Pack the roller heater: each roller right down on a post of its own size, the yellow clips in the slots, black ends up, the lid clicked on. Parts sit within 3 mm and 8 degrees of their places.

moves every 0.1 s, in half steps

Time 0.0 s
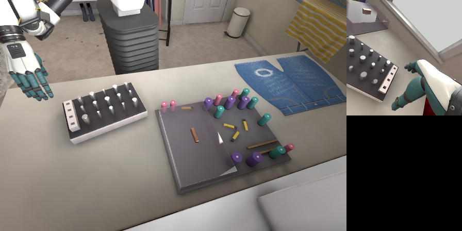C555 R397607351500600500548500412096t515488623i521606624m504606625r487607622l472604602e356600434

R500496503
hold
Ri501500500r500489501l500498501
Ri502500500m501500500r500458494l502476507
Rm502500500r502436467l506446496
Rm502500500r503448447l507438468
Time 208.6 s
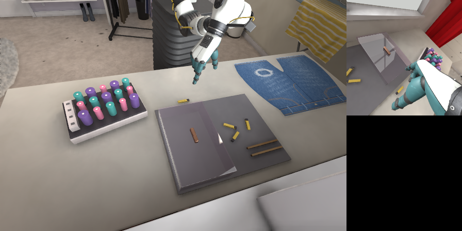C555 R537601370519598499425514435070t515488623i515603625m506544574r490540566l479539560e527594451

R502458501e495450503
R502460501e495452503
R500468503e493454508
R500480503e495470506
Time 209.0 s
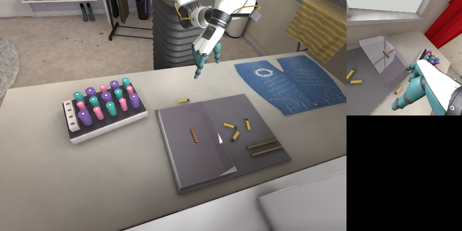C555 R537594370519598499425514435070t515488623i515603625m506544574r490540566l479539560e526584452

R500494503502500501500
hold
hold
hold
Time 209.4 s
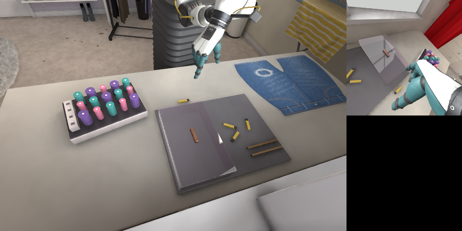C555 R537595369519598499425514435070t515488623i515603625m506544574r490540566l479539560e525583453

hold
hold
hold
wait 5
R478498507499508502500t500515501i500488501
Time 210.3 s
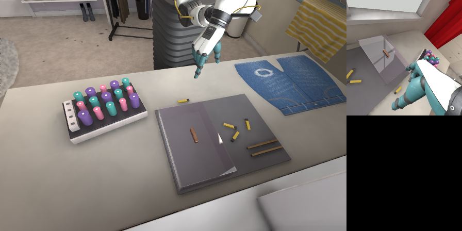C555 R537594369519598499425514435070t515488623i515603625m506544574r490540566l479539560e525583453

R454504511497518503500t500517500
R423528516496530505500t500515497i500489499
R408550518495538506500t500510491i500491490
R395566521495544506500t501511484i501489484
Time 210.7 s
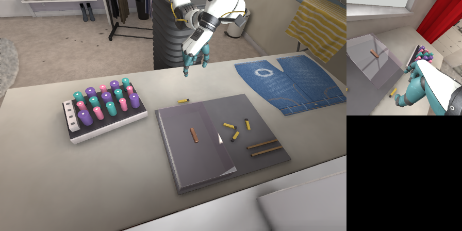C555 R524599371516599494415511448044t515507621i515588623m506544574r490540566l479539560e519589454

R395568521495544506500t501509486i501489484
R395570521496544507500t501511491i501490491
R398570521496542507500t501511497i501490497
R397570519496544507500t501510499i501490500
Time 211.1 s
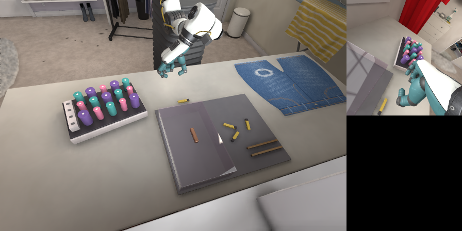C555 R504613375509599488403506475023t517520607i516573608m506544574r490540566l479539560e506597458

R397570519493542508500t501508499i501494499
R399572519495542506500t500501499i500499499
R409570517495538506500t500500498i501495497m500500499r500500499l500500499
R433558514498528506500t500499500i500498500m500500501r499500500
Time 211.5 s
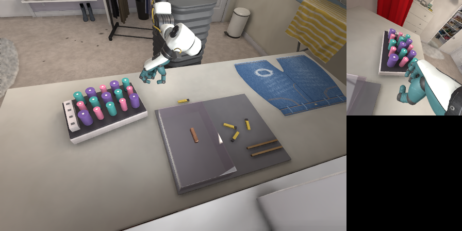C555 R485628378501599483400501502015t517526606i517567607m506544574r490540566l479539560e493602461

R458546509499518504500t500502501m500500501r500500501
R484524507t500505499i500496499m500500499r500500499
Rt501513495i502488494m500500497r500500497l500500497
Rt500502499i500498499m500500499r500500499l500500501
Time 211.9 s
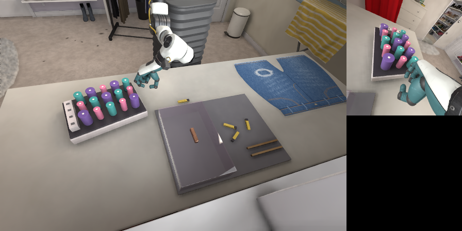C555 R479634379498598483400500510006t517531605i518561605m506543573r490540565l479539558e489603462

R502496501t500497502i499504503m500500501r500500501l500500501
Rm500500502
Ri499504502 B499500504
B495499516
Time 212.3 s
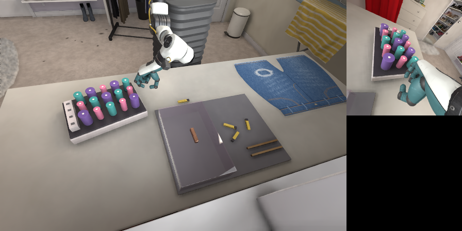C555 R479634379498598483400499509010t517529606i517565608m506543574r490540566l478539559e490603462

B490497533
B485495550
B482494562
B480494569
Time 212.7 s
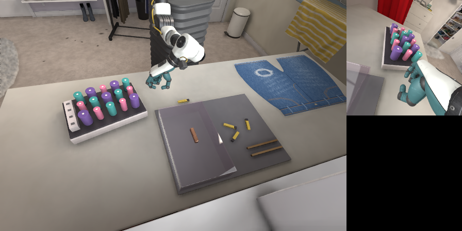C555 R495634378500598483400500496011t517528607i517565608m506543574r490540566l478539559e494603462

B480494569
B481494566
B483494556
B487496542
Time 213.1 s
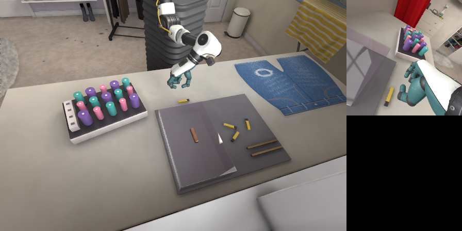C555 R517634381503598483402499478011t517528607i517565608m506543574r490540566l478539559e501603464

B493498525
hold
hold
hold
